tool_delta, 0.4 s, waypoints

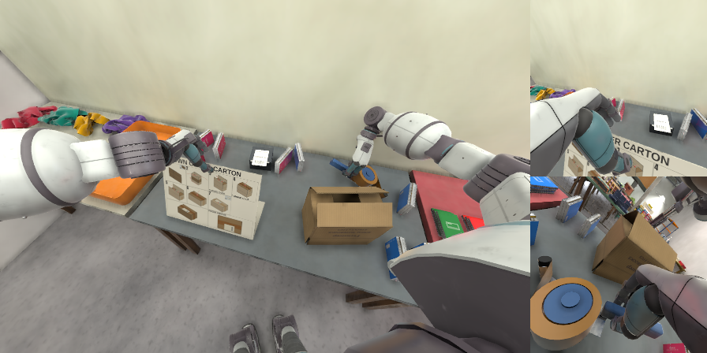R 405 661 560, -18 98 8, -41 0 -91, 16, tips 20 37 154, 30 73 153, 5 74 154. L -201 437 423, 36 90 24, 40 8 -91, 69, tips 21 -13 153, 30 -103 154, 6 -103 154. Base. Head -14 52. Camera 769, 0 78 62, 100 0 0

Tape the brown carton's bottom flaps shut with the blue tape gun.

R509499554501517500485t501532488i500488496m501488495 L500500500500500500501t500500500i500500500m500500500 B500500500 E499500
